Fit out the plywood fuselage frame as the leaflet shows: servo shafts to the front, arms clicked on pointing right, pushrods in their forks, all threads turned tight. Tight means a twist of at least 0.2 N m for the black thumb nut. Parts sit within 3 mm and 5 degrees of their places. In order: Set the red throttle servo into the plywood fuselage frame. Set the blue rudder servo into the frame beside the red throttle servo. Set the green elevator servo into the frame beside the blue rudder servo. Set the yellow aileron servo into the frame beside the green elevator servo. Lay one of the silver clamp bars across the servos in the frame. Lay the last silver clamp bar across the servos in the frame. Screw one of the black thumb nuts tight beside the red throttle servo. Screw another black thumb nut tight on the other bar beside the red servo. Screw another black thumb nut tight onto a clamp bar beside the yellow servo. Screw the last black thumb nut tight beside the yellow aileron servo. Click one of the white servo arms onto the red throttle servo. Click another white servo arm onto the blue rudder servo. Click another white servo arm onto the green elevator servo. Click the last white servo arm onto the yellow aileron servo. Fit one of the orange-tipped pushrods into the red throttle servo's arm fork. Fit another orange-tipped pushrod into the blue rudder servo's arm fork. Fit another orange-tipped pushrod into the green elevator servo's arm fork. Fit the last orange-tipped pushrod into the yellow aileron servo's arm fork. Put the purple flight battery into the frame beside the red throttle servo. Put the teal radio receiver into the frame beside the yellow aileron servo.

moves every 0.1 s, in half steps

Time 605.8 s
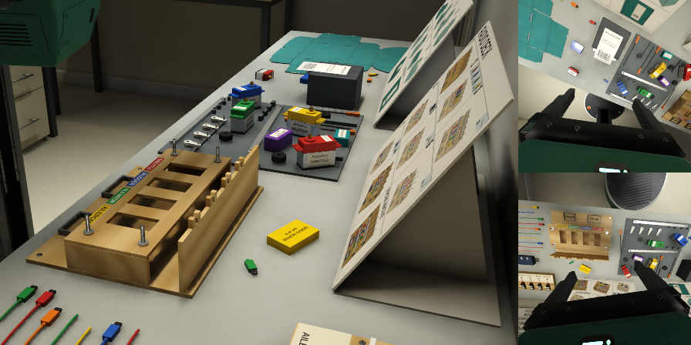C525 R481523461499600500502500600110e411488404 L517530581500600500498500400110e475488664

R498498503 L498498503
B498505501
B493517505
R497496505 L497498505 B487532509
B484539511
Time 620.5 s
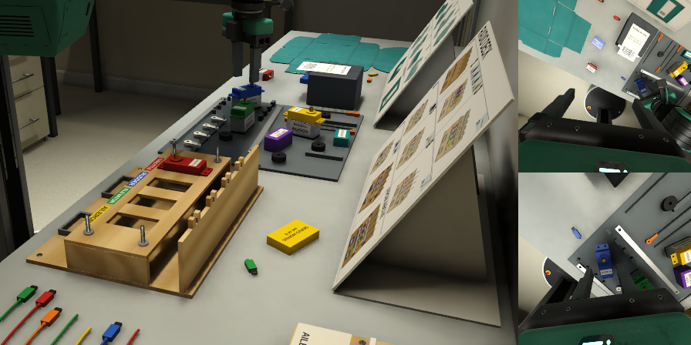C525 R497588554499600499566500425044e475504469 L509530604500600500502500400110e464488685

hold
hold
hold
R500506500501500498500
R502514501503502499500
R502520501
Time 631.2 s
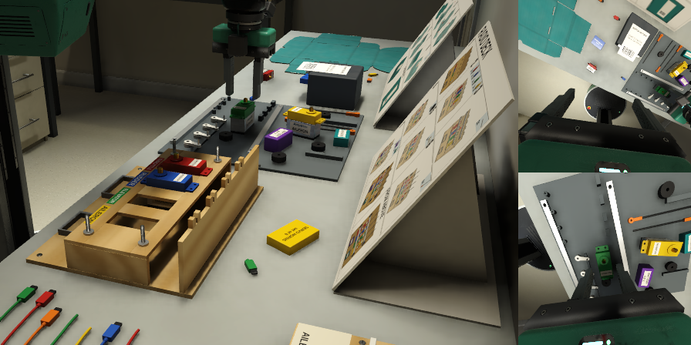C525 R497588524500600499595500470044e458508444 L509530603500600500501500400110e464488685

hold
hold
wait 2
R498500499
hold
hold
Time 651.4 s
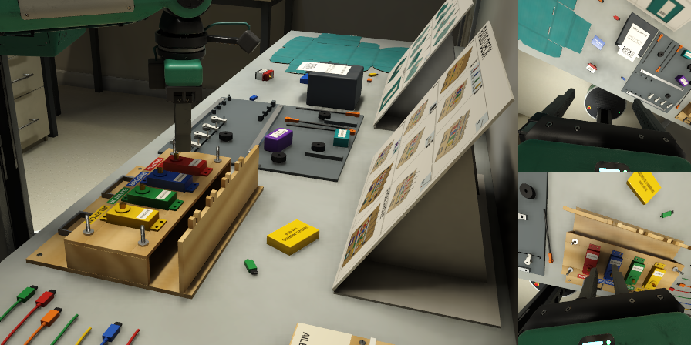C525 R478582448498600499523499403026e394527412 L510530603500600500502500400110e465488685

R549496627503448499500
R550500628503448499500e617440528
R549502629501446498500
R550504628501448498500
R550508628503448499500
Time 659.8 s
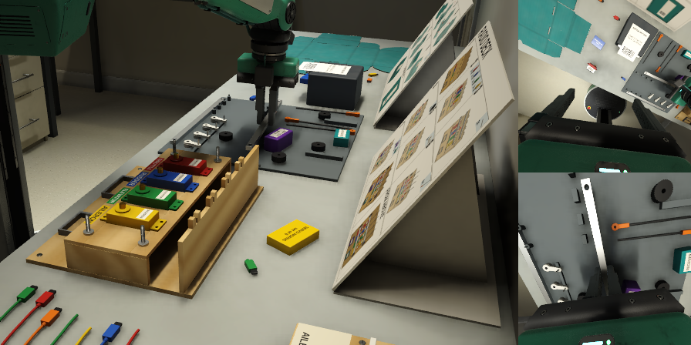C525 R508599520499600500598501478011e461513446 L510530604499600500502500400110e464488685

R475432423500502500500e435474441
R468440400e418482431
R462452387500502500500e406496428
R459464383
R460472381499502502500
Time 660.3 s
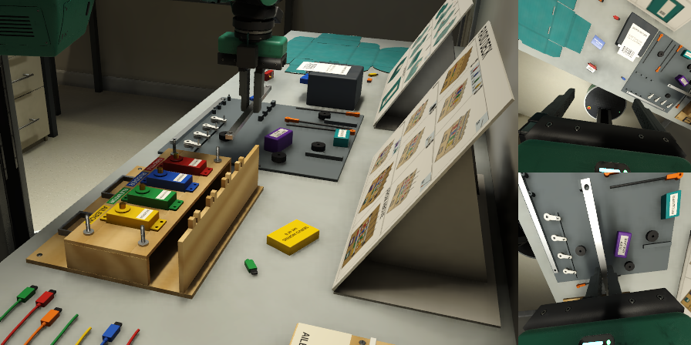C525 R500586494500600500597500477011e438510428 L509530603500600500502500400110e464488685

R460478379497502501500
R461484377498504499500
R458488378
R458492378499504502500
R460496379499504502500
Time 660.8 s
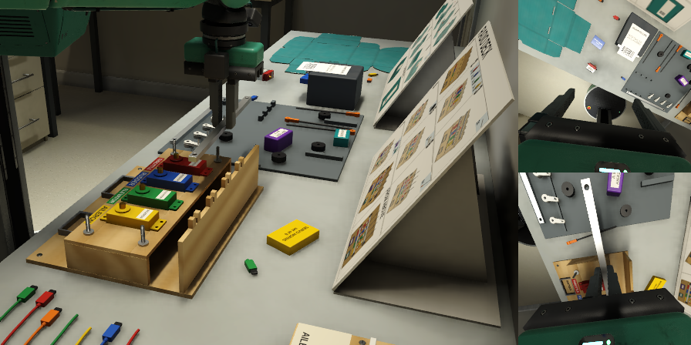C525 R489582462500600501597500474011e410520415 L509530603500600500502500400110e464488685

R462502378497504501500
R463506381
R467512397
R473516418
R481516446
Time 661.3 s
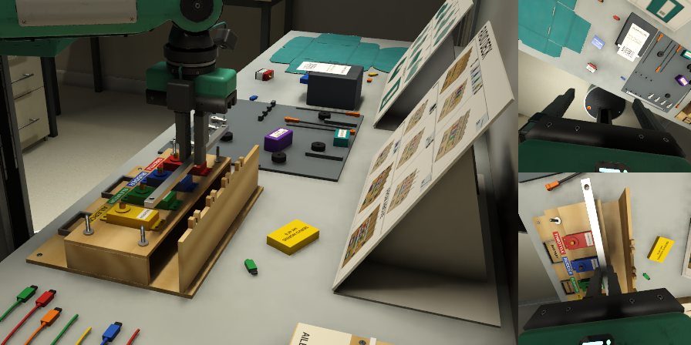C525 R481585434499600500596501473011e391529412 L509530603500600500502500400110e464488685

R490516470
R496510488
hold
hold
R498496503
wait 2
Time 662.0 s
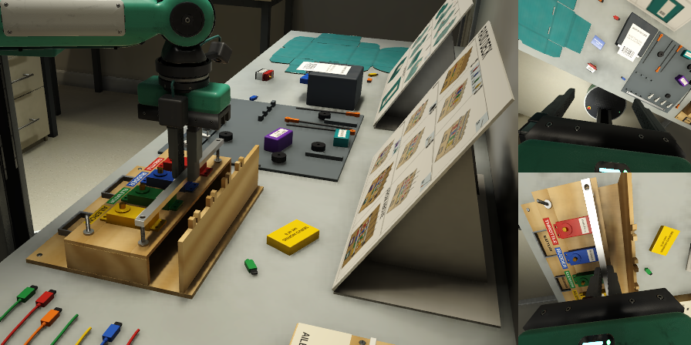C525 R480587430499600499596501473011e389530412 L509530603500600500502500400110e464488685

R500496504
hold
hold
hold
R496498502
hold
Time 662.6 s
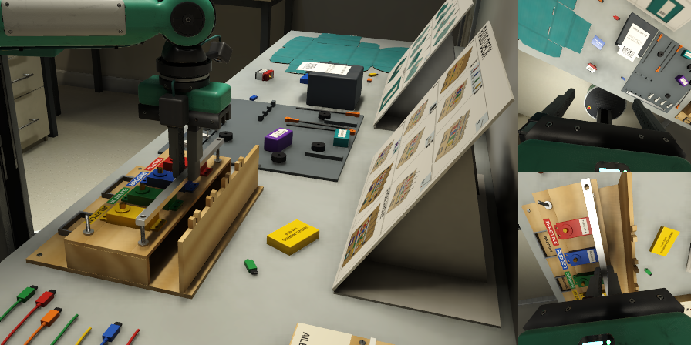C525 R480587430499600500596501473011e389530412 L509530603500600500502500400110e464488685

R496502502
R496506502
R497506501
R499504502
R499502502
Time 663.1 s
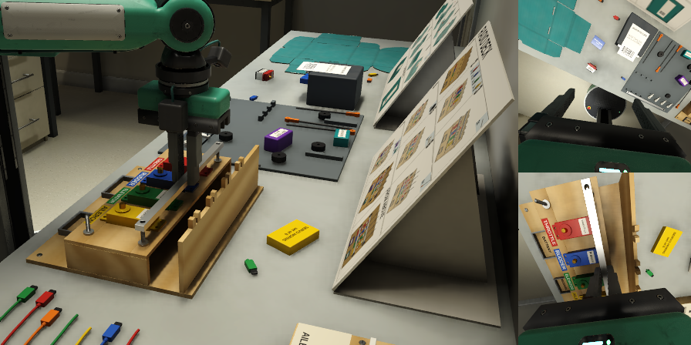C525 R479589430499600500596501473011e389530412 L509530603500600500502500400110e464488685

hold
hold
R499500502
R499504502
R499506502
R499508502
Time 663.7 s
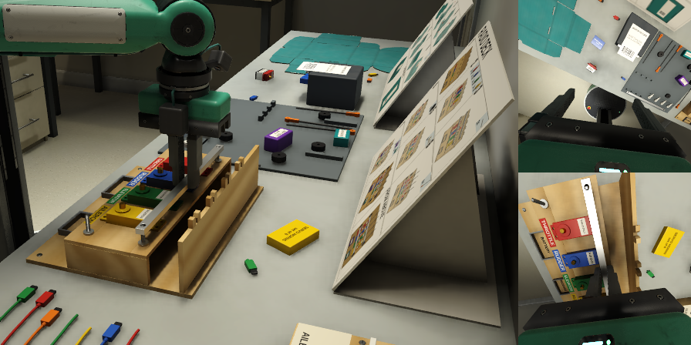C525 R480591430499600500596501473011e389530412 L509530603500600500502500400110e464488685

R499508502
R499508502
R499508502
R499506502
R499504502
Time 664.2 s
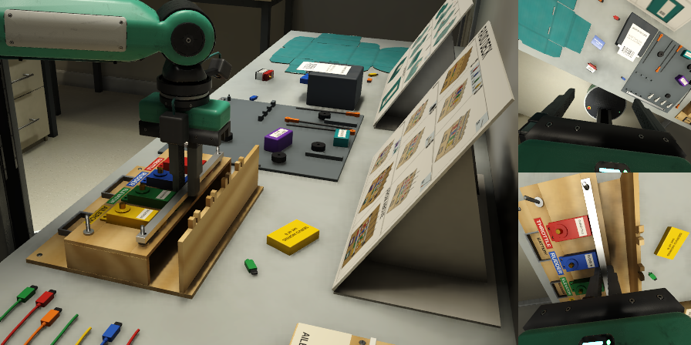C525 R480593430499600500596501473011e389530412 L509530603500600500502500400110e464488685

R499502502
hold
R499498502501500498510
hold
R499498502500500500500
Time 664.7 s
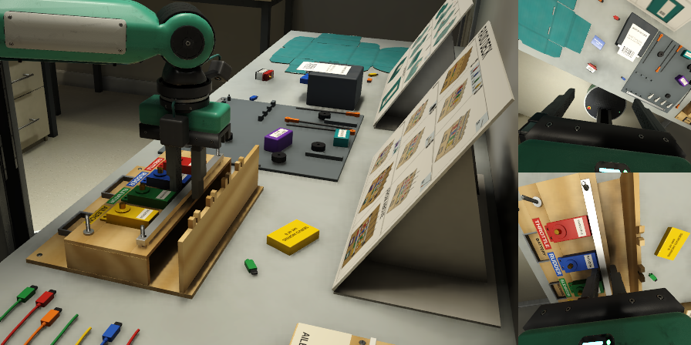C525 R480594430500600500596500473021e389530412 L510530603500600500502500400110e465488685

hold
hold
R497498501
hold
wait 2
R498482503
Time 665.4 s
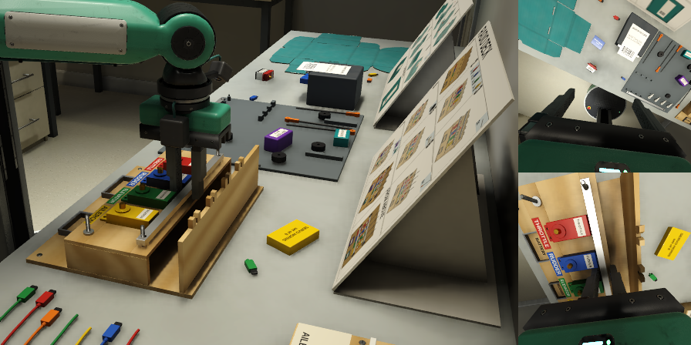C525 R480594430499600500596501473021e390530412 L509530603500600500502500400110e464488685

R497468508
R496462533
R493464564
R493470599
R493476622
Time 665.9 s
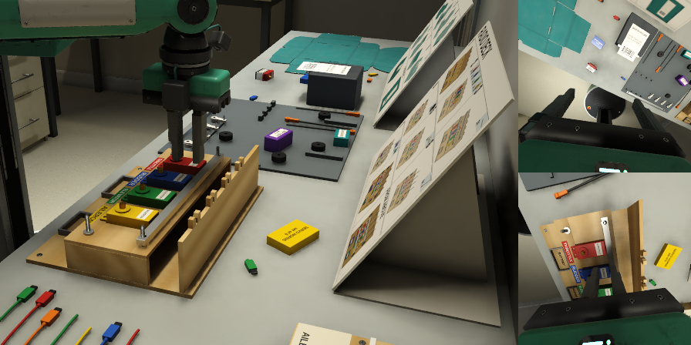C525 R479586445500600500596500473021e392528412 L509530603500600500502500400110e464488685

R491484636e556472504
R492488638e569464510
R492492638501500498500e582458515
R492496638e596452524
R494500640
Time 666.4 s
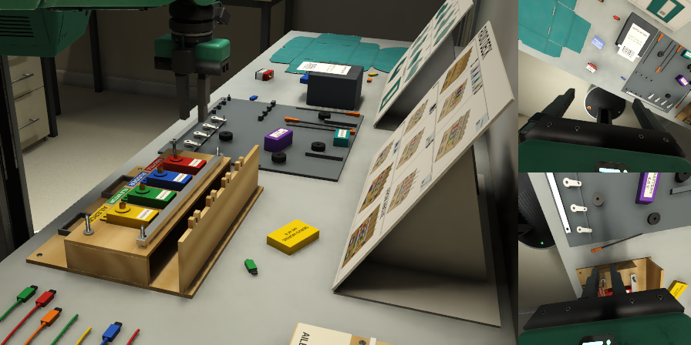C525 R477584481500600499596499473021e410519415 L509530603500600500502500400110e465488685

R494504640
R493508641
R493512641e633458570
R492518638e633464585
R491526636e628476593
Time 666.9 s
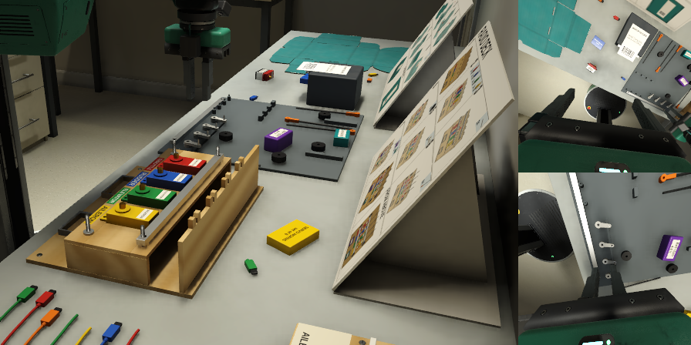C525 R476587517500600499596499473021e443508431 L510530603500600500502500400110e465487685

R493534618e610494592
R494538593e587510580
R496536556e555514552
R497530528
R499516509
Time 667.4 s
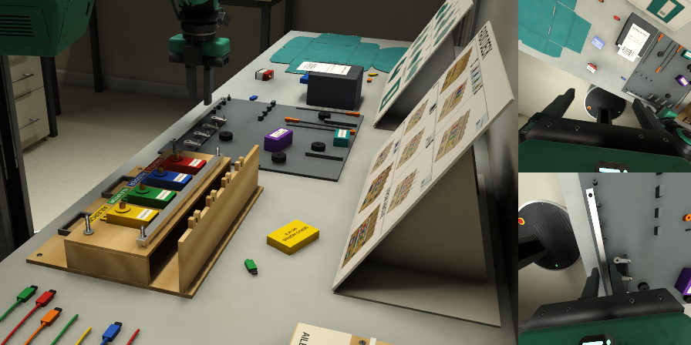C525 R475596534500600499596499473021e462508448 L509530604500600500501500400110e464488685

R498506503502500501500
hold
hold
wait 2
R498498499
R498500496
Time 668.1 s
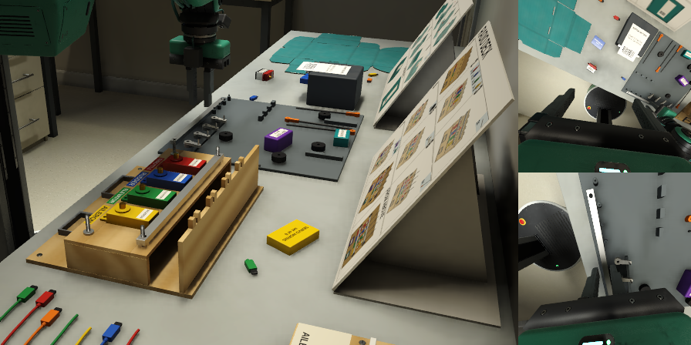C525 R475597534500600500596500473021e462509448 L509530604500600500502500400110e464488685

hold
hold
R499498502
hold
R499502502
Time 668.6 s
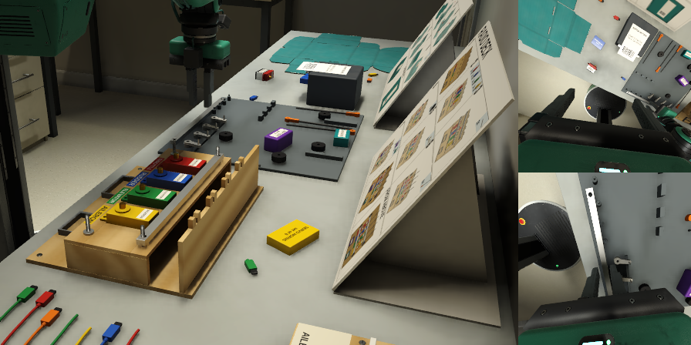C525 R475597534500600500596500473021e462509448 L509530604500600500502500400110e464488685

R499510502
R499520502
R497528501
R497528501
R499520502
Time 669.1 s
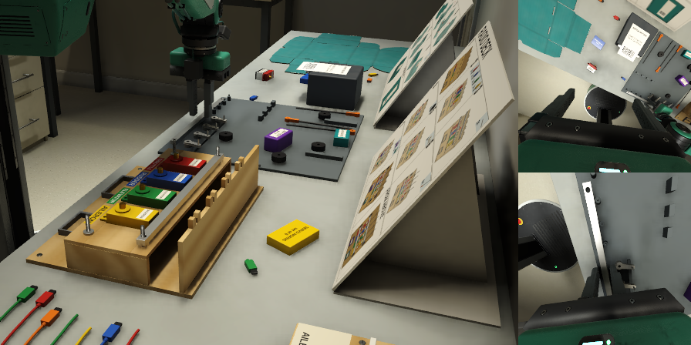C525 R475603534500600500596500473021e464513449 L510530604500600500502500400110e464488685

R497514501
R497508501
R498504499
hold
hold
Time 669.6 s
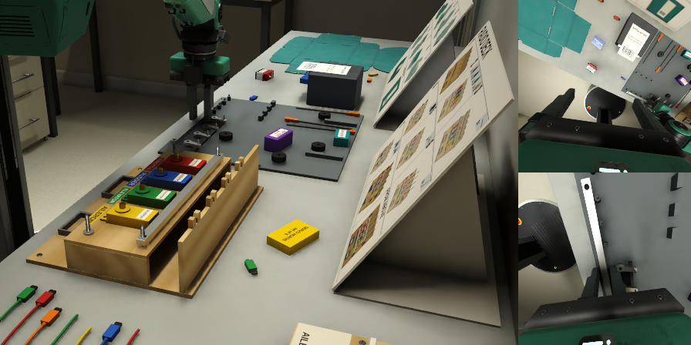C525 R475605534500600500596500473021e464514449 L509530604500600500502500400110e464488685

R499498502500500500479
hold
hold
hold
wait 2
R498484499
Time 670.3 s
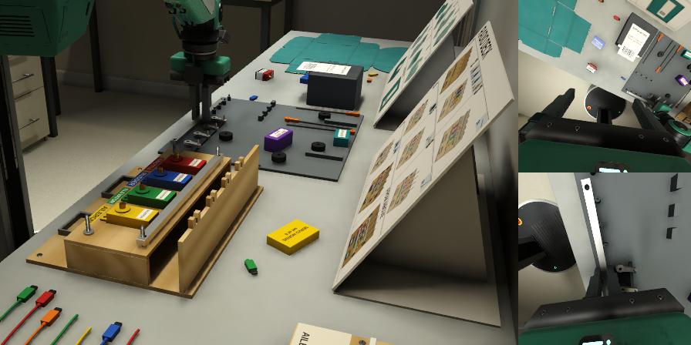C525 R475605534500600500596500473011e464514449 L509530604500600500502500400110e464488685

R497468493
R494446475e468470471
R491434450e444466449
R488434417e412476422
R485444392e386496406
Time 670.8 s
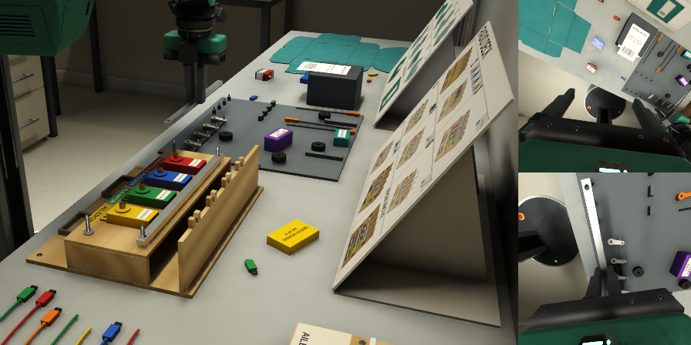C525 R473591521500600500596500473011e452508438 L509530604500600499502499400110e464487685

R482456376e368516405
R480466372e360530414
R480476372e358540426 L499500502
R478482371
R479486370
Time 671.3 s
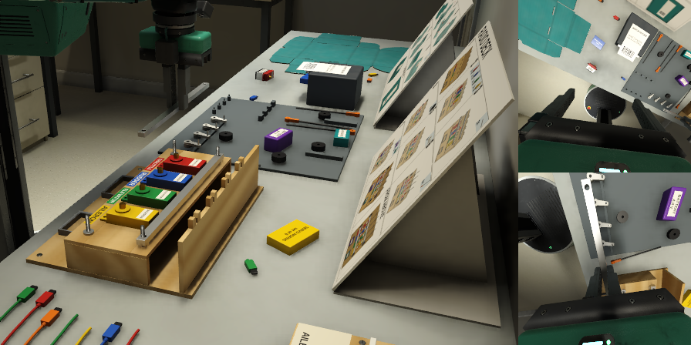C525 R468584488500600501596501473011e415517416 L510530603500600500502500400110e465488685

R480490368
R480492368
R479496370
R480502368
R483506372e423548507
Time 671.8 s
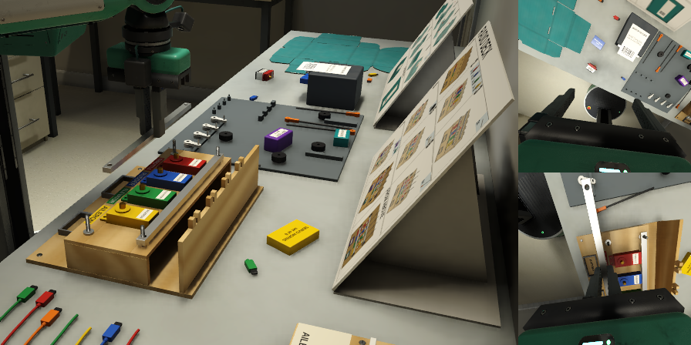C525 R464583453500600501596501473011e383533412 L510530603500600500502500400110e465488685

R486508386e445538509
R488512408e463526507
R493514439e481512505
R495514466
R498508485
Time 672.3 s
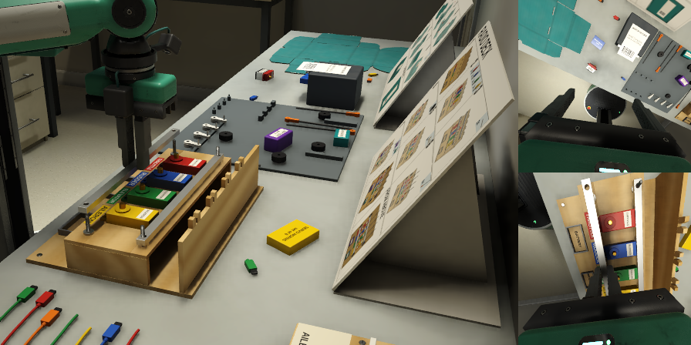C525 R461587435499600501596501473011e372540414 L510530603500600500501500400110e465488685

hold
hold
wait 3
R500496504
hold
hold
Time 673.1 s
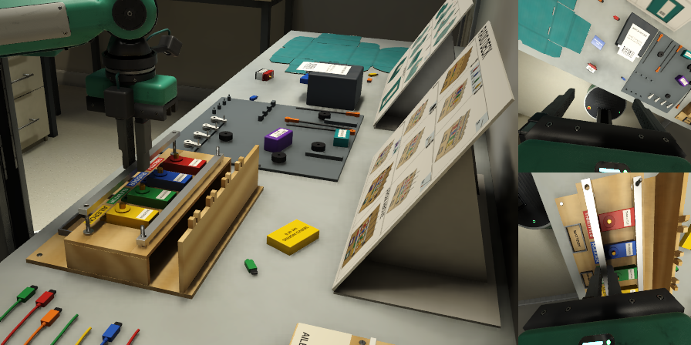C525 R462587435499600500596501473011e372540414 L510530603500600500502500400110e465488685

hold
R496500502
R496504502
R497506501
R497504501
R499504502
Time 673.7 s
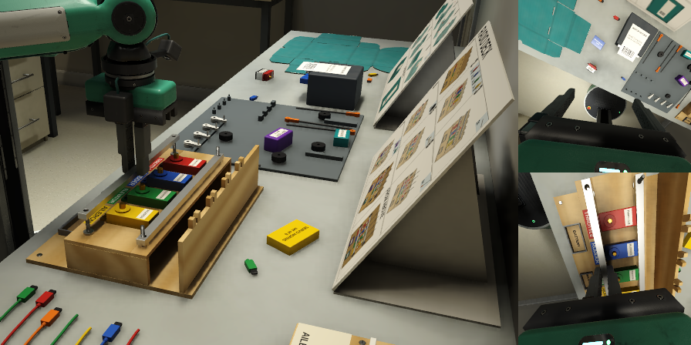C525 R461589435499600500596501473011e372540414 L510530603500600500502500400110e465488685

R498502503
R499500502
hold
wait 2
R496500502
R496504502
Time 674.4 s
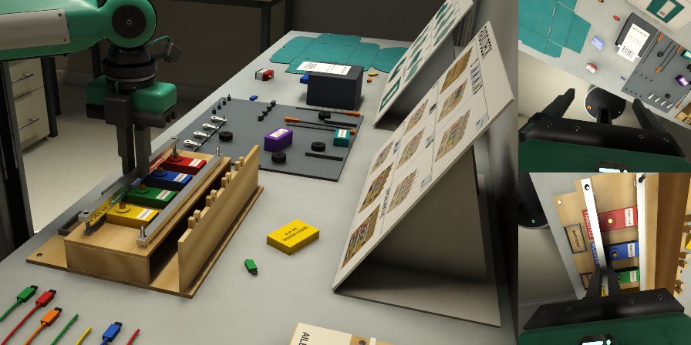C525 R461590435499600500596501473011e372540414 L510530603500600500502500400110e465488685

R496506502
R496508502
R496508502
R497510501
R497508501
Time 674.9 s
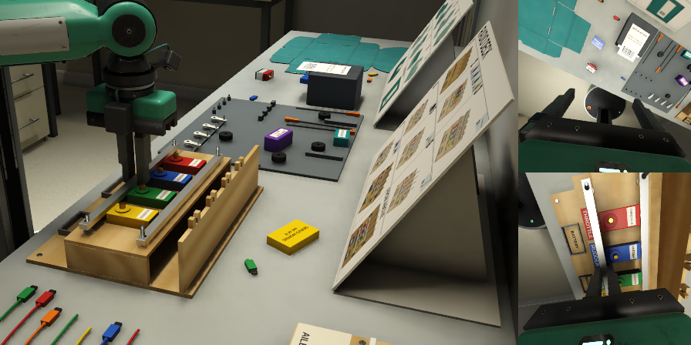C525 R461593435499600500596501473011e371540414 L510530603500600500502500400110e465488685

R498508503
R498504503
R498502503
R497500501
R497498501500500500510
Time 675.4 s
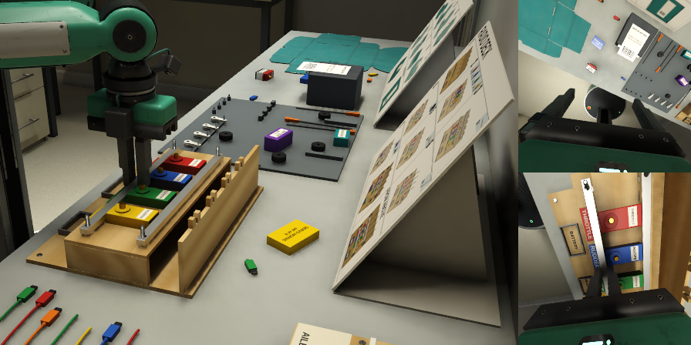C525 R461594435499600500596501473011e371539414 L510530603500600500502500400110e465488685

hold
hold
hold
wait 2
R499484502
R498470503
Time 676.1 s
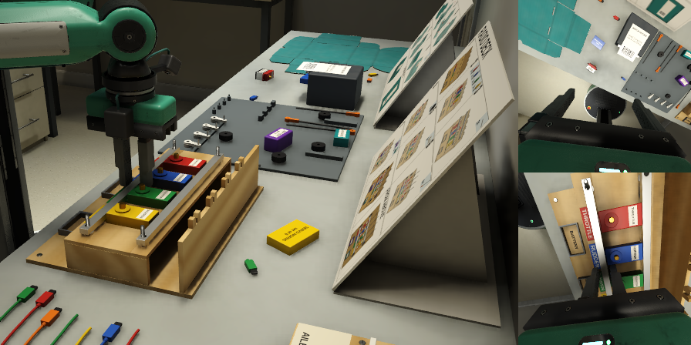C525 R461593435499600500596501473021e371539414 L510530603500600500502500400110e465488685

R502460508498496499500
R514458516498492499500
R533464534500480500500
R554474554500470500516
R572484573500458500500
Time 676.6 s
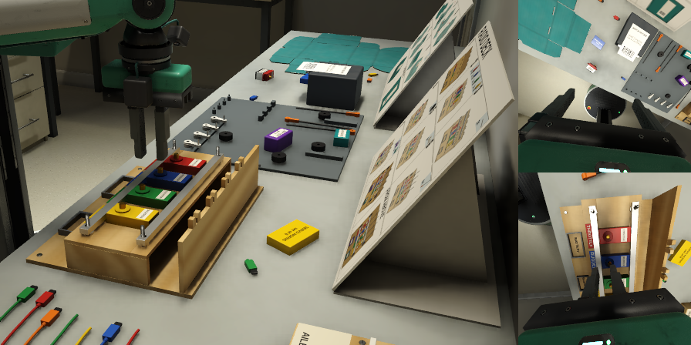C525 R468584442500600500599500486022e381534413 L509530603500600500502500400110e465488685

R584490585500450500500
R590494591500446500500
R591498592500446500500e635428522
R594506591501446498500e634430534
R594510588501448498500e633444544
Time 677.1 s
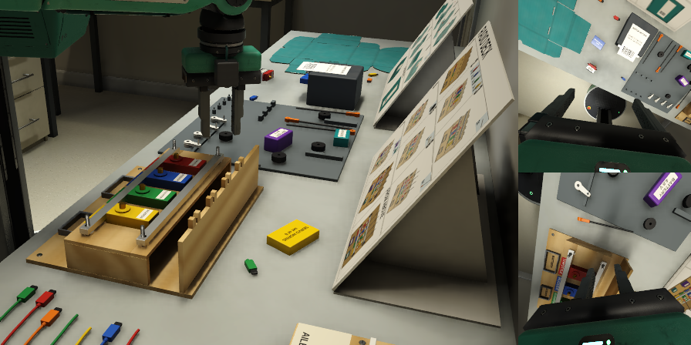C525 R492584465499600500594501533037e414517416 L510530603499600500502500400110e464488684

R589520588501448498500e627466550
R584530585501450498500e620476557
R569538571501458498500
R550542552501468498500
R527538528501482498500
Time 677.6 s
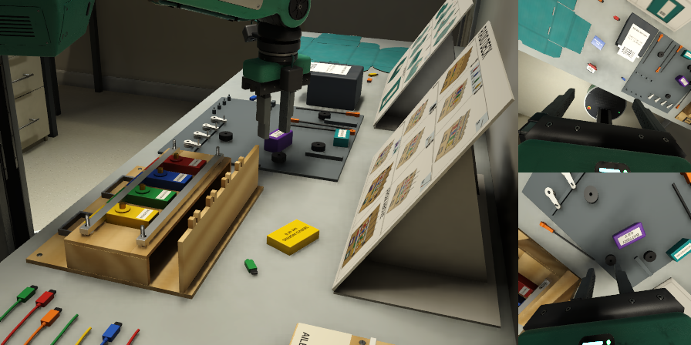C525 R512593484499600500574501567037e441512429 L510530604499600500502500400110e465488684

R512530512
R501514503
R499502502
hold
hold
R498506499
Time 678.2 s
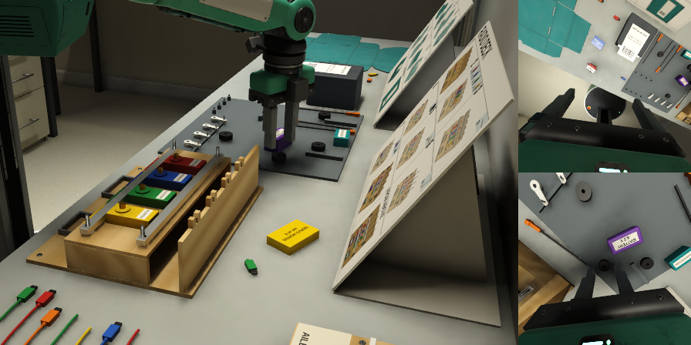C525 R514597486500600500572500569037e444513431 L510530604500600500502500400110e464488685

R498514499
R498522499
R499526502
R499524502
R499516502
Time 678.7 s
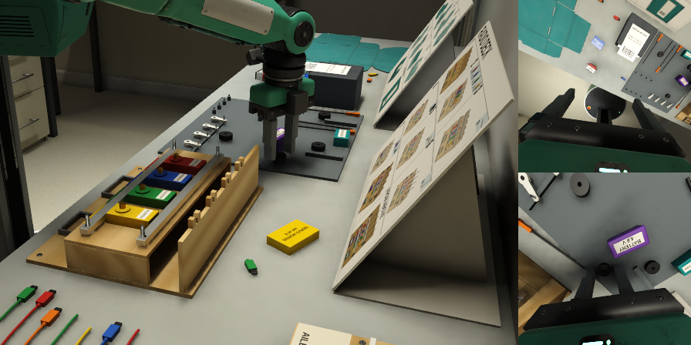C525 R514603485500600500572500569037e445515431 L510530603500600500502500400110e464488685

R497508501
R497504501
hold
hold
R499498502500500500463
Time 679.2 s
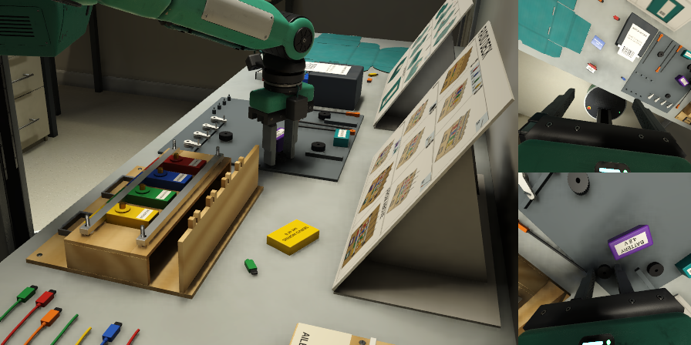C525 R514605485500600500572500569037e445516431 L510530603500600500502500400110e464488685

hold
hold
hold
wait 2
R497484501498498499500
R494466499498494499500
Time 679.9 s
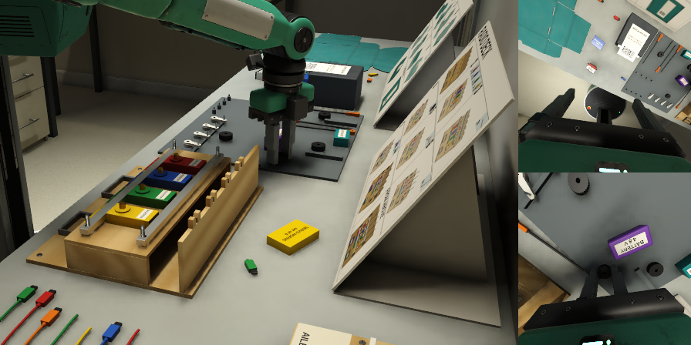C525 R514604485500600500572500570024e445516431 L510530603500600500502500400110e464488685

R482446487500482500500e479478489
R467434473500466500500e460478478
R446432450500440500500
R428442434499418502500
R420460425499408502500
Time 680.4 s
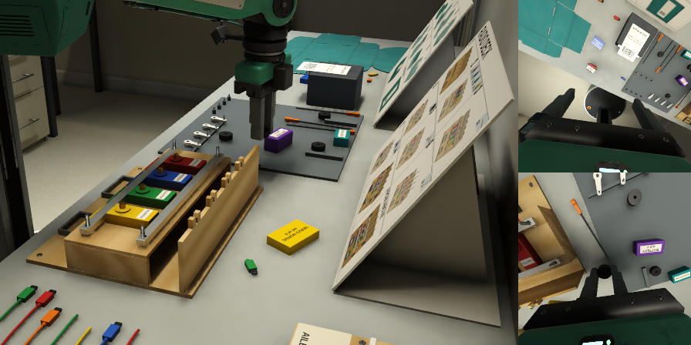C525 R504589475500600500538500593024e430513423 L510530604500600500502500400110e465488685

R423472427499410502500
R436484439499426502500
R452492456499444502500
R471502475499464502500
R486506489500482500500
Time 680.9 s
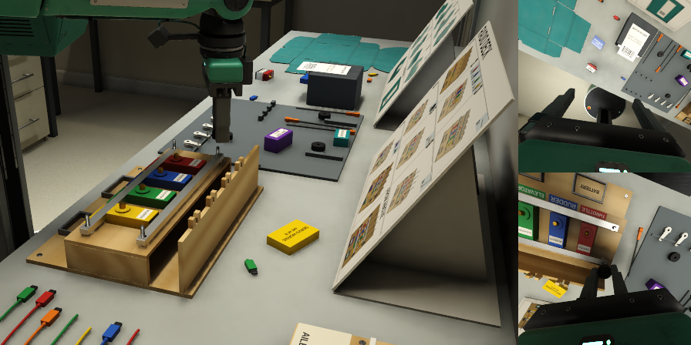C525 R489585461499600501478499598024e410520415 L509530603500600500502500400110e465488685

hold
R497500501
hold
hold
R497502501
R497506501
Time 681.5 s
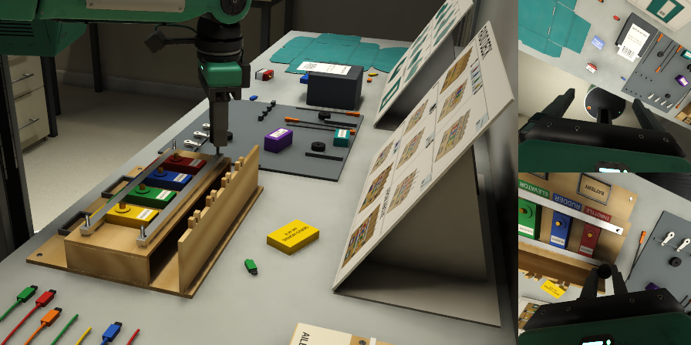C525 R489587461499600501476499597024e409521415 L510530603500600500502500400110e465488685

R497506501
R497504501
R497504501
R499504502
R499504502
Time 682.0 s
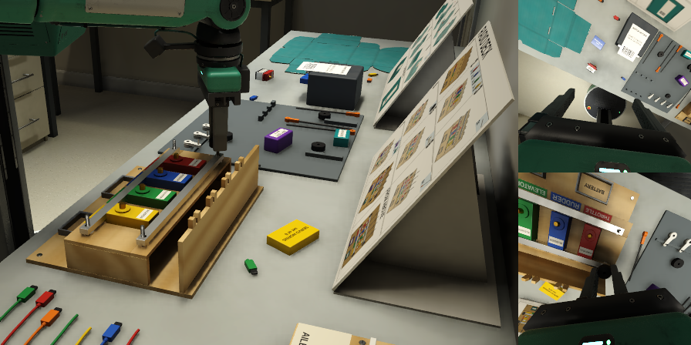C525 R489589461499600501476499597024e409521415 L510530603500600500502500400110e465488685

hold
R496498502
hold
hold
hold
R499502502
